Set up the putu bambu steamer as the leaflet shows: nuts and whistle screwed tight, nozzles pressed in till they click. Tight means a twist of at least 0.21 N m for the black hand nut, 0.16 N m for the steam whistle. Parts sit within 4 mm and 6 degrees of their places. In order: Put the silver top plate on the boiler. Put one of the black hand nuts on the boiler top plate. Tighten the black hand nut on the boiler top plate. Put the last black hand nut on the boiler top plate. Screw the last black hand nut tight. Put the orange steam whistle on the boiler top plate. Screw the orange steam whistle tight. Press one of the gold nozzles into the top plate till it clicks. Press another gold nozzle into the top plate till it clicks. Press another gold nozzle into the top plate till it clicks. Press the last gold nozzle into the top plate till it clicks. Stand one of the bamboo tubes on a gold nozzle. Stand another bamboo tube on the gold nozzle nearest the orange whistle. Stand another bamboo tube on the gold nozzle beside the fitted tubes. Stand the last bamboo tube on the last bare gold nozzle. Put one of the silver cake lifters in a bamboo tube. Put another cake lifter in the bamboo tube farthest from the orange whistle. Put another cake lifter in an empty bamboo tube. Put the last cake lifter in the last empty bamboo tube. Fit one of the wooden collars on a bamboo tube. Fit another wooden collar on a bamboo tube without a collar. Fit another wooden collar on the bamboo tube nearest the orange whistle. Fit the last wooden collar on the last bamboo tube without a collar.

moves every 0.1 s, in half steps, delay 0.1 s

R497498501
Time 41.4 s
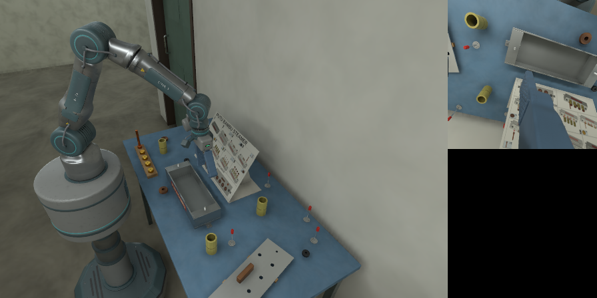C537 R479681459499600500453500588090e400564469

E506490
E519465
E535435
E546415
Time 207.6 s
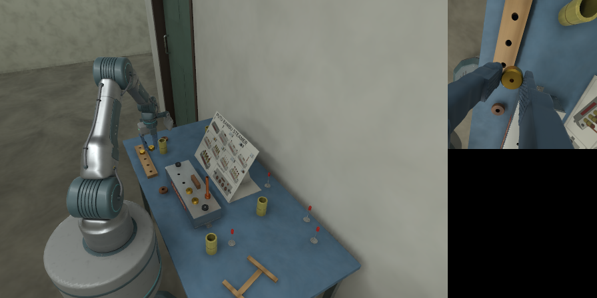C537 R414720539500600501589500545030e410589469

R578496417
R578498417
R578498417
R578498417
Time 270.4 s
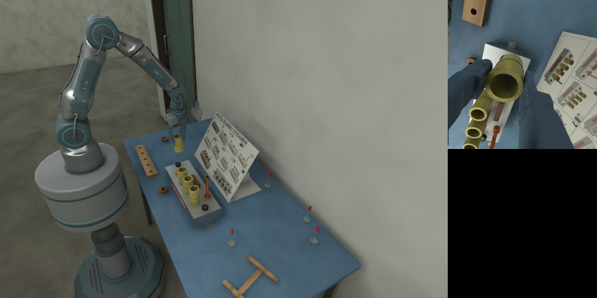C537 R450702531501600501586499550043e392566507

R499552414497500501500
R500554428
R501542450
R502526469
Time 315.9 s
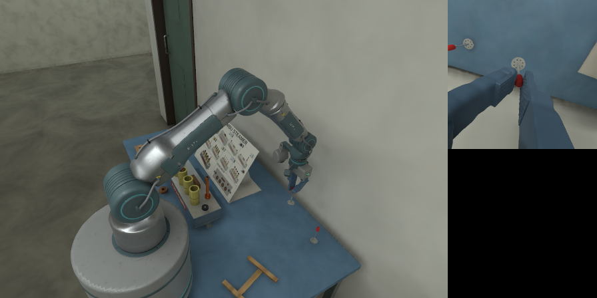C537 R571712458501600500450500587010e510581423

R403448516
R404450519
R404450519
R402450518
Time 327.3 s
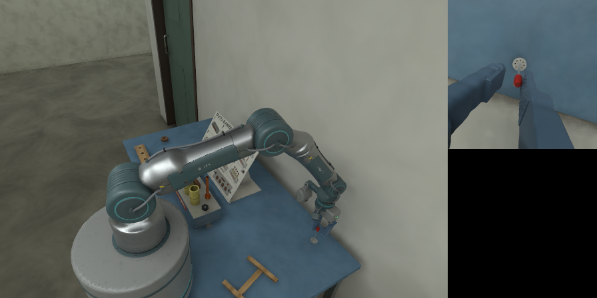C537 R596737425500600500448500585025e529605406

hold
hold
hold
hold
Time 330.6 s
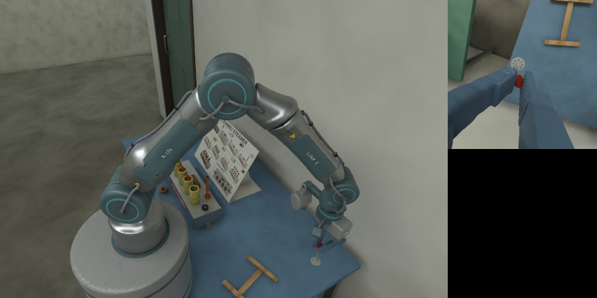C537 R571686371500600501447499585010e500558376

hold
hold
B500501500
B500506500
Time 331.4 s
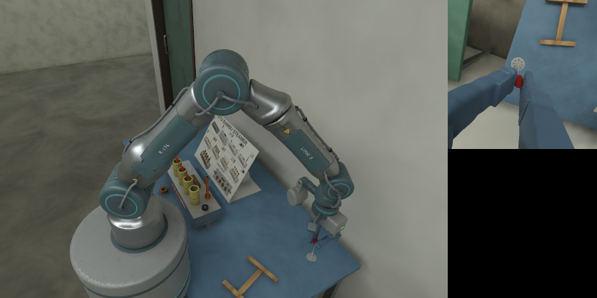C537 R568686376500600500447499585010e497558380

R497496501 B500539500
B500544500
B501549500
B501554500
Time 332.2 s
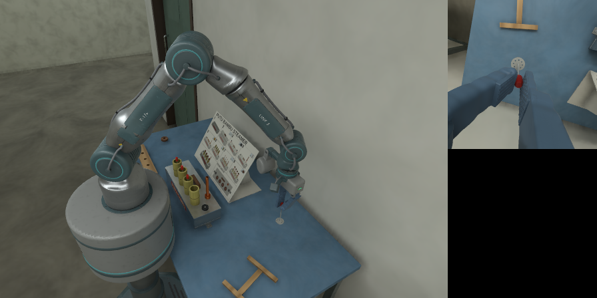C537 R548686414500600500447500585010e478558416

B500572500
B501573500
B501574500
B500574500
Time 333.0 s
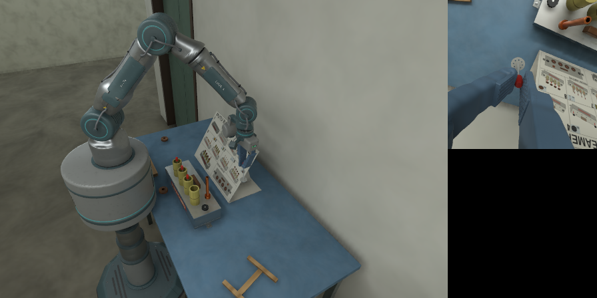C537 R519686469500600500447500585010e449558471

B500566500
B500563500
B500559500
B500555500
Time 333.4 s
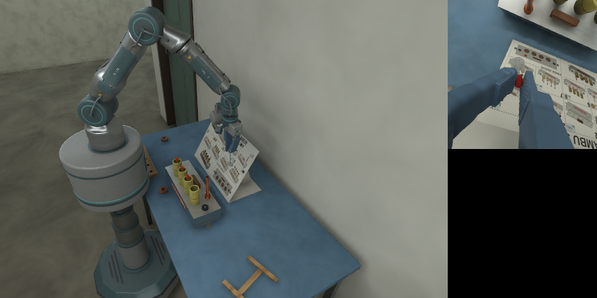C537 R506686494500600500447500585010e436558496

B500550500
B500544500
B500538500
R498498499 B500533500
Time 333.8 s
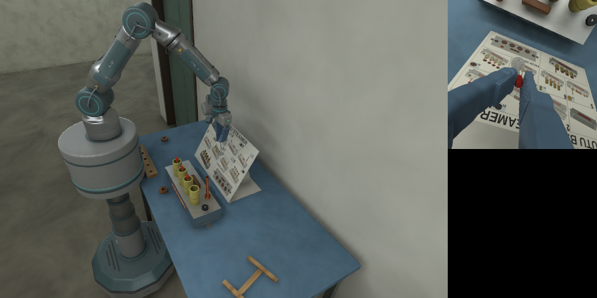C537 R497686512500600500447500585010e426558515

B500527500
B500520500
B501513500
B501506500
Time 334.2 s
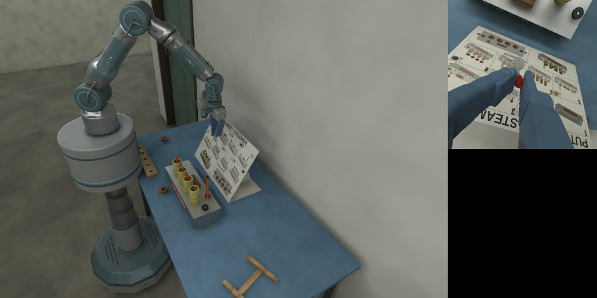C537 R492686521500600500447500585010e420558526

hold
hold
hold
hold
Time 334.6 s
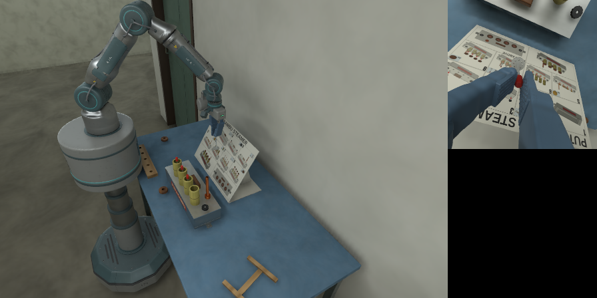C537 R492686522500600501447499585010e420558527

R489494495
R480492483
R466490464
R454488445
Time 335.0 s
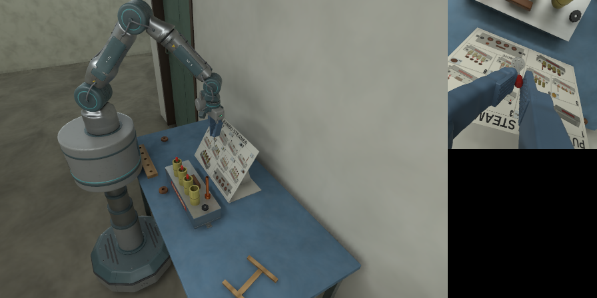C537 R489685519500600500447500585010e419557526

R444486427
R440484415
R442484407
R450486403497498501500
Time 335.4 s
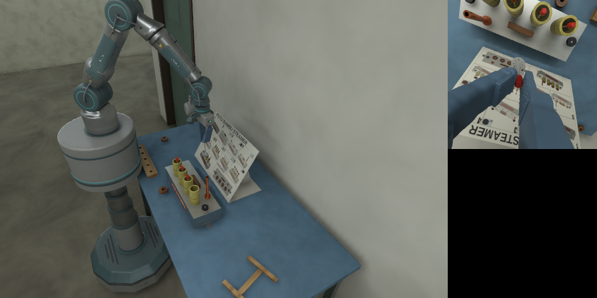C537 R478683503501600501447499585010e411553520

R459488399
R465492398
R473506397
R480524402
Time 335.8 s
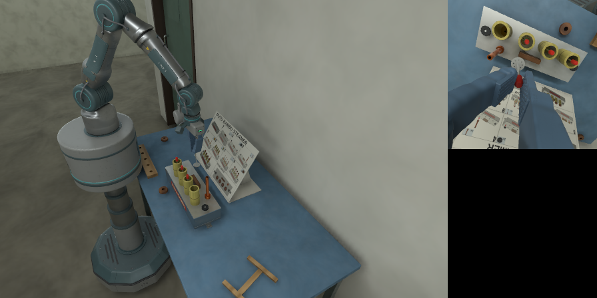C537 R470681481500600501446499584010e406551511

R488542414
R493550432
R496542457
R497524479
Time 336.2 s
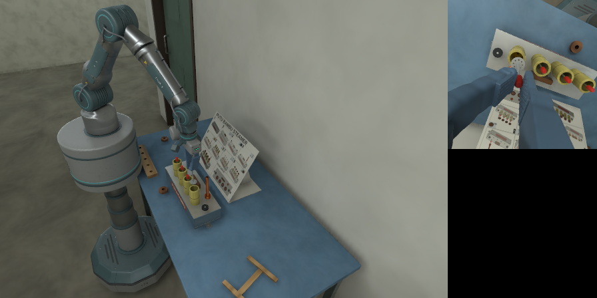C537 R468691464500600501446499584010e410557500

R497508493
hold
R497498501
hold
R497498501
R499500502502498501500
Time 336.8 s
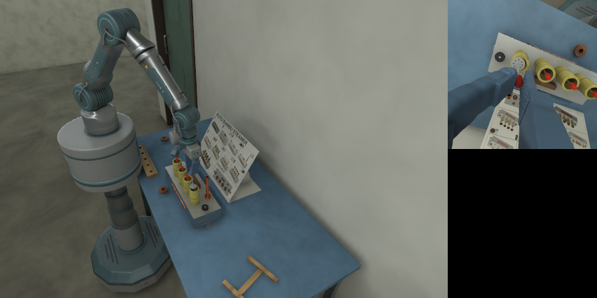C537 R468693463500600500446500584010e411559498

R499504502
R501510503504500505500
R501512506504500505500
R501510506504500505500
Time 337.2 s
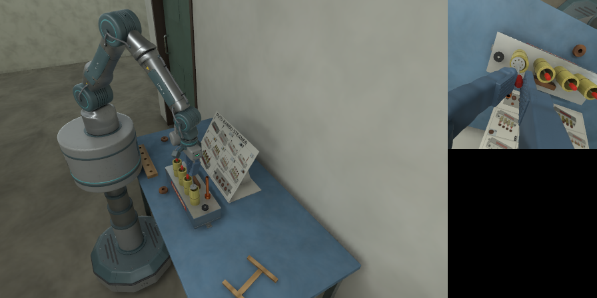C537 R468694463498600502446498584010e413561497

R500506504
R499506502
R497510501
R497518501
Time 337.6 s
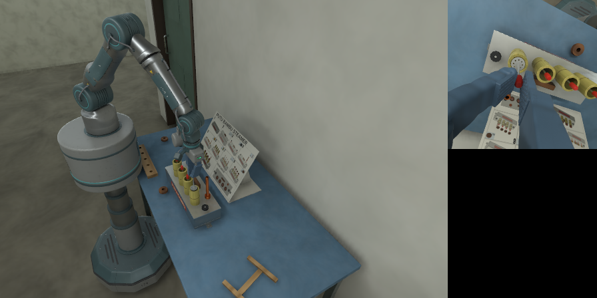C537 R469697464496600504446495584010e415563496

R497528501
R497540501
R497548501
R497548501
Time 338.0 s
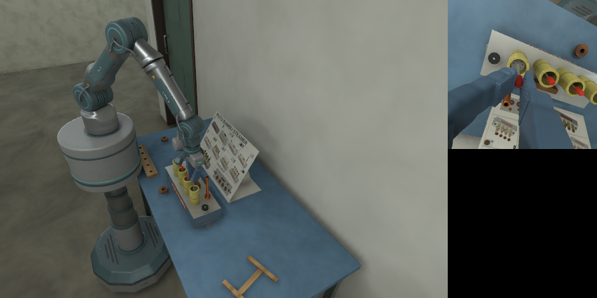C537 R469703464496600504446495584010e418566494

R497544501
R497532501
R497520501
R496508502
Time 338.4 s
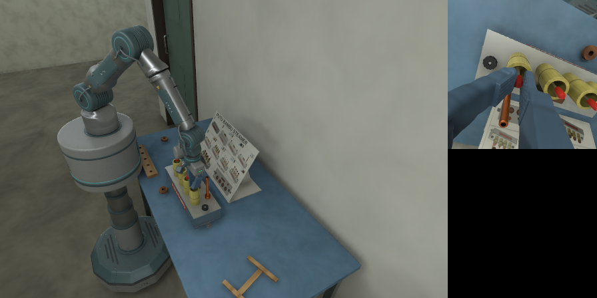C537 R469713464496600504446495584010e423572491

hold
hold
hold
R497498501500500500511
hold
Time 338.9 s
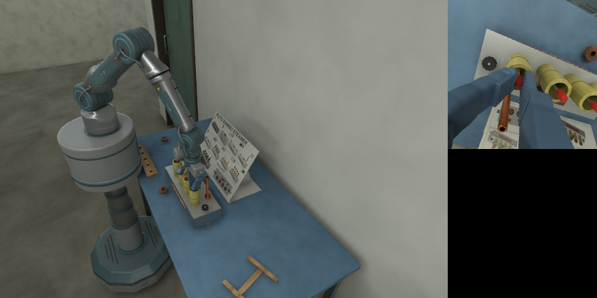C537 R469714464496600503446495584010e423573491

hold
hold
R496494502
R495490504
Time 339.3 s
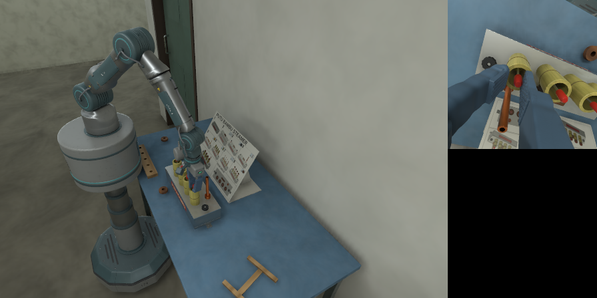C537 R469715464496600503446495584021e423573491

R495482504
R496472502
R500454504
R503432509
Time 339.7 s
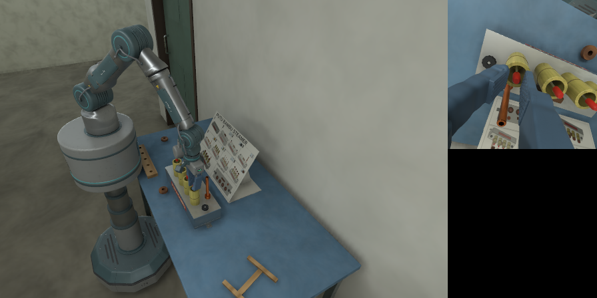C537 R468711464496600503446495584021e422570492

R516416520500500500537
R530412534
R547420549500502500500
R555432562
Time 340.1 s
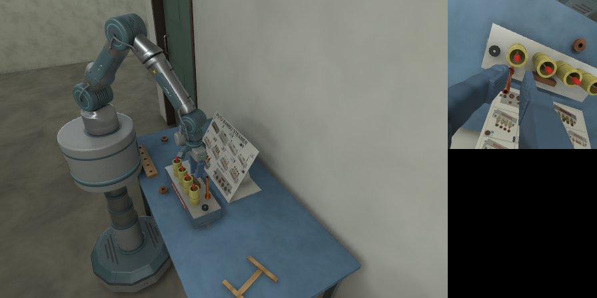C537 R472695468496600503446495584021e416562499

R561450572
R565472581501500498500
R566486587501502498500
R564494590
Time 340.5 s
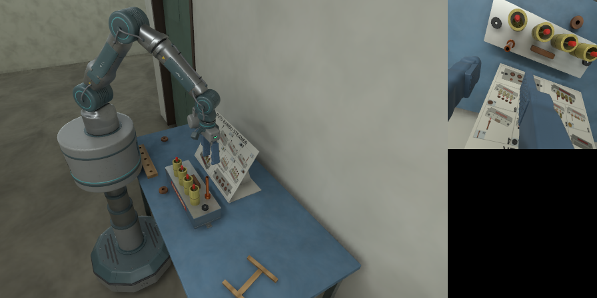C537 R486685483496600503447496585058e418560508

R561496592499502497500
R557498594
R552498595
R550498596501502498500
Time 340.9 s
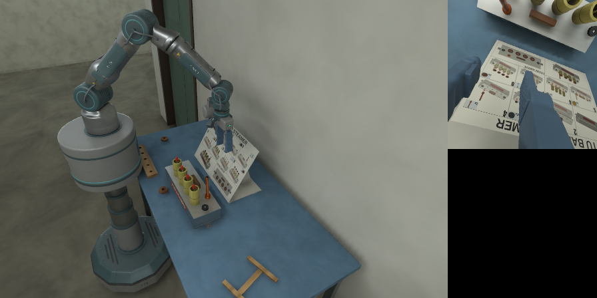C537 R500684503497600502448497585058e425564518

R547496599
R543496603499502497500
R538498604
R536498605
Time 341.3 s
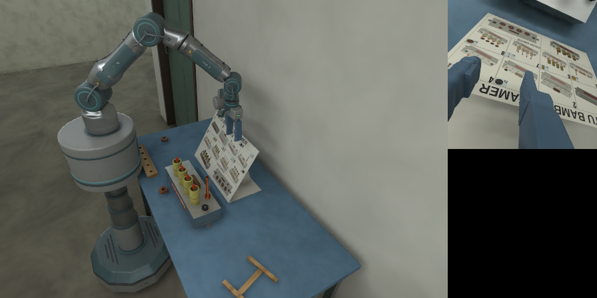C537 R510684524497600501449498586058e431568528

R533496605501502498500
R529496605
R524504606
R522514607499500497500
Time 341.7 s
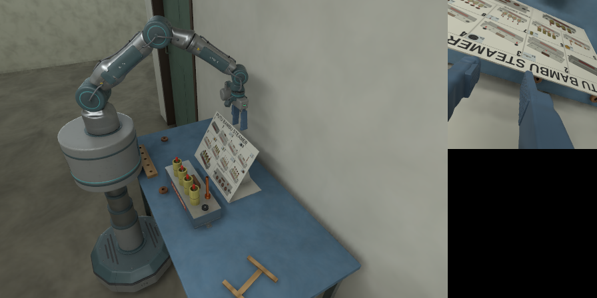C537 R518684546498600501450499587058e435574539

R516530604499502497500
R513546597
R510560588
R507570582
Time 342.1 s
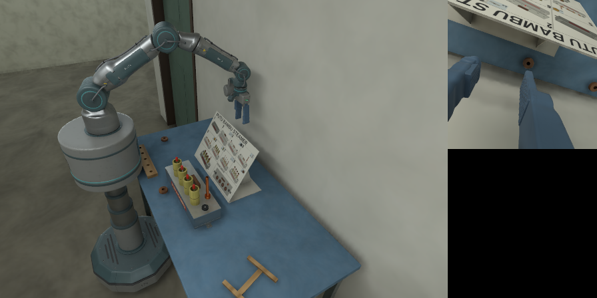C537 R523691568499600499451500587058e440582550

R503576568502500497500
R500580548
R499582527501502498500
R497584510
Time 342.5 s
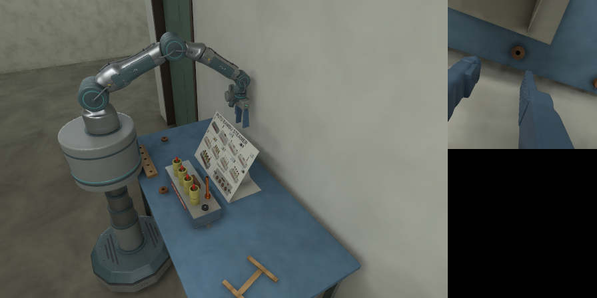C537 R524708583500600500451500587058e445594559

R497584501
R498584499
R498580499
R497572501
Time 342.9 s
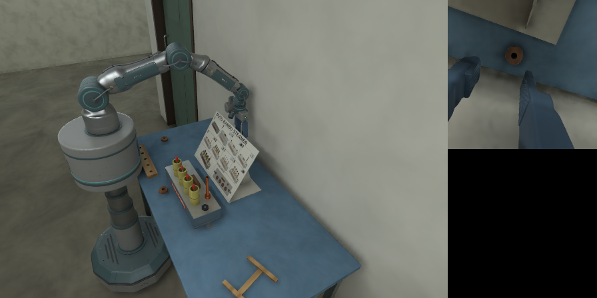C537 R524726584499600500452500588058e449607561

R497556501
R497536501
R498518499
hold
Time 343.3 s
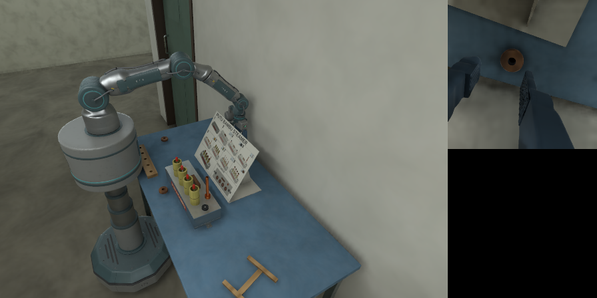C537 R524739584499600500452500588058e452616562

hold
R496496500
hold
hold
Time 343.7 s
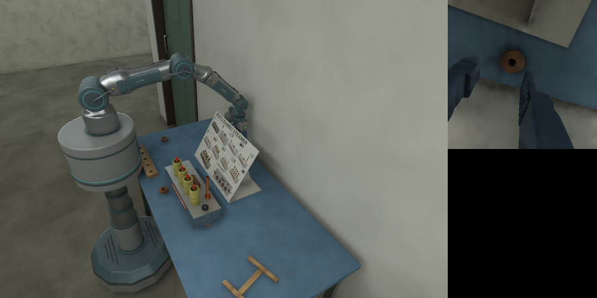C537 R524740584500600500452500588058e452616561

R496504503504500502500
R498510504507500504500
R498524504511500506500
R497534505513500505500
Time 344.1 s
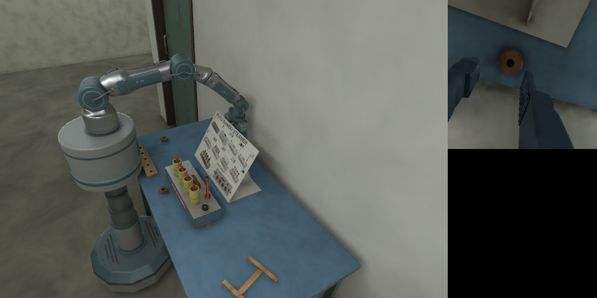C537 R524742584498600502452497588058e452618561

R497540505511500504500
R496538503
R497528501
R498516499
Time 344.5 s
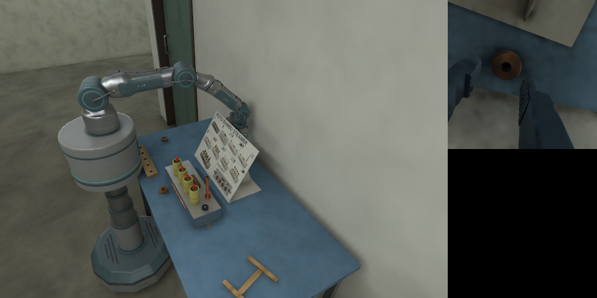C537 R524750585495599509452489587058e454627559

R499508497
R500504496
hold
hold
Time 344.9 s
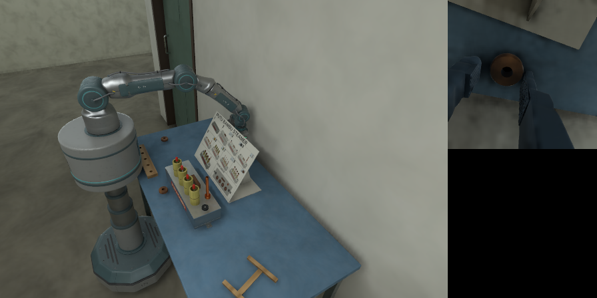C537 R524753585495599510452489587058e455630559

R496496500500500500460
R496496500500500500460
R498496499500500500460
R498498499500500500490
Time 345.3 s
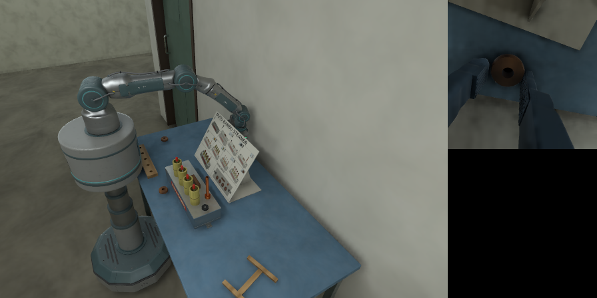C537 R524753585495599510452489587044e455629559

R497496501500500500490
R497490501500500500490
R497480501498500499500
R496462498493500496500
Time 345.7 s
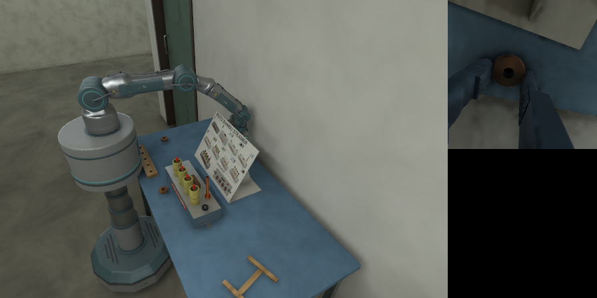C537 R525753585495599510452489587044e455629558

R496448498489500494500
R498450499488500493500
R498464499488500493500
R498480499
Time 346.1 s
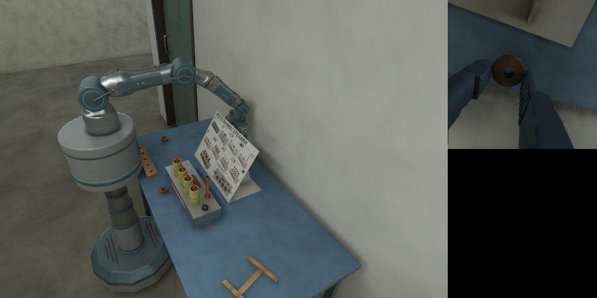C537 R525744584499600503452496587044e453620560

hold
hold
hold
R496482500
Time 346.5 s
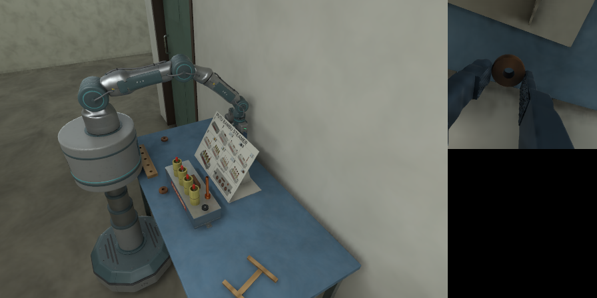C537 R525742584500600500452500588044e452618561

R496466500
R497440501
R497422501
R497412501
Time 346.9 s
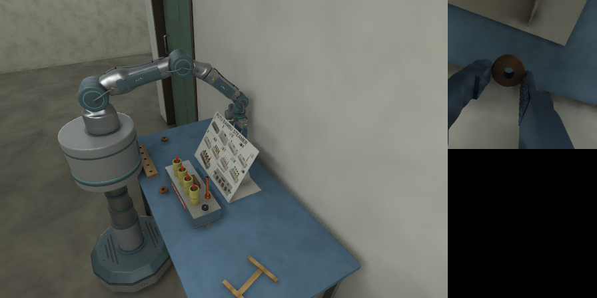C537 R525733584501600501452500588044e451613561

R496412500
R496410500
R496410500
R496410500
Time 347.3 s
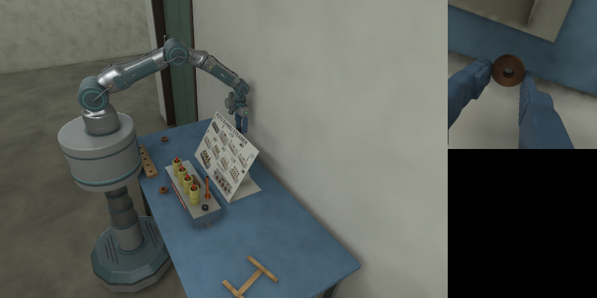C537 R525715584501600501452500588044e447600560

R494410494499498502500
R485410482499494502500
R475412468499488502500
R463418448500484500500
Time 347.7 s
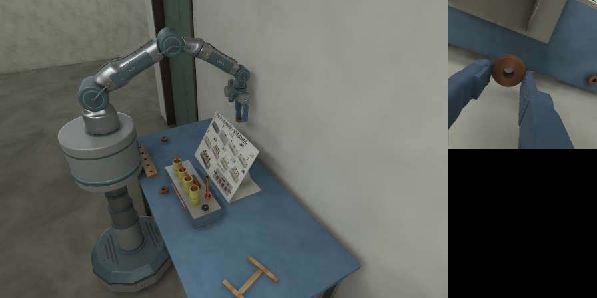C537 R523696582500600500449500586044e442588558

R455428435500480500500
R446448421499474502500
R442468414497472500500
R439486413499472502500
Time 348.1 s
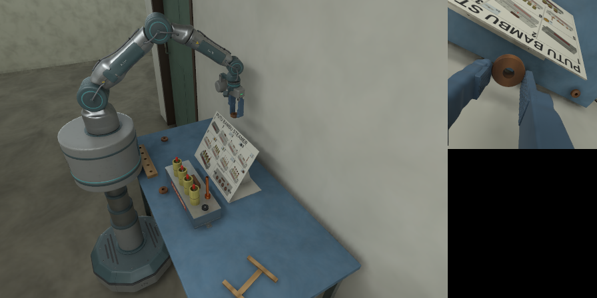C537 R513683567501600501435500576044e433572550

R437494411499470501500
R438498410499470501500
R437498409499470501500
R438498409498470501500
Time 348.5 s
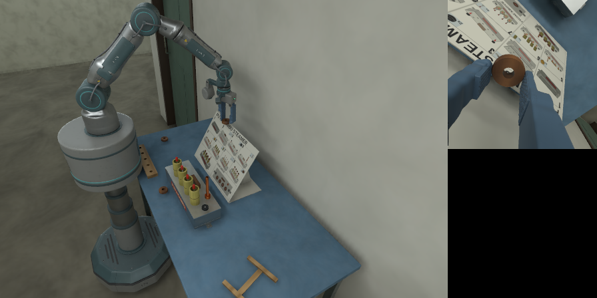C537 R501682548500600501420500560044e424562540

R437498410497470500500
R437498410497472499500
R437496409498472501500
R439496410498470501500
